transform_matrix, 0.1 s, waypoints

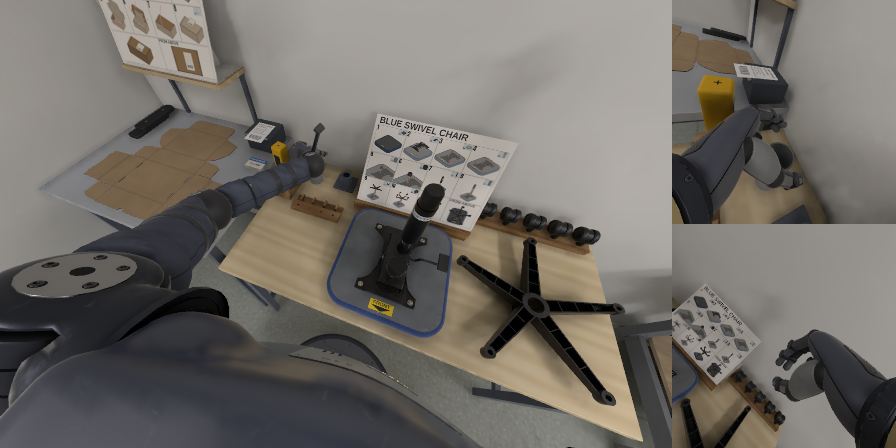R 510 -385 533, 32 11 -94, 88 32 34, 17, tips 15 31 124, 23 62 125, 6 63 125, -10 40 66, -21 39 60. L 746 355 167, 81 -10 -58, -12 -99 0, 78, tips 15 0 124, 24 -94 126, 6 -94 125, -10 -40 67, -21 -39 59. Base. Head 21 57. Camera 116 25 728, 51 20 -84, 36 -93 0
right matrix: -0.339 0.883 0.323 0.510 0.941 0.319 0.114 -0.385 -0.002 0.343 -0.939 0.533; gripper: 0.017; thumb: 0.015 0.031 0.124; index: 0.023 0.062 0.125; middle: 0.006 0.063 0.125; ring: -0.010 0.040 0.066; little: -0.021 0.039 0.060
left matrix: 0.574 -0.115 0.811 0.746 -0.065 -0.993 -0.095 0.355 0.817 0.002 -0.577 0.167; gripper: 0.078; thumb: 0.015 0.000 0.124; index: 0.024 -0.094 0.126; middle: 0.006 -0.094 0.125; ring: -0.010 -0.040 0.067; little: -0.021 -0.039 0.059
base: 0.000 0.000 0.000
head: 0.365 0.990

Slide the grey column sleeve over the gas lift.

right matrix: -0.339 0.884 0.321 0.509 0.941 0.320 0.114 -0.386 -0.002 0.340 -0.940 0.533; thumb: 0.015 0.032 0.124
left matrix: 0.576 -0.124 0.808 0.747 -0.071 -0.992 -0.101 0.356 0.814 0.001 -0.581 0.163; thumb: 0.015 -0.001 0.124
head: 0.362 0.989
